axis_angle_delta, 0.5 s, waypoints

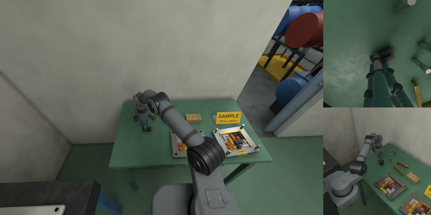R 623 272 857, 0 0 -100, 97 25 0, 21. Base. Camera 21 165 1695, 70 -3 -72, -4 -100 0

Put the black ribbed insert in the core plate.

position: -0.3 -1.4 4.3; rotation: 0.01 -0.01 -1.00 6.6; gripper: 1.0
base: 0.0 0.0 0.0
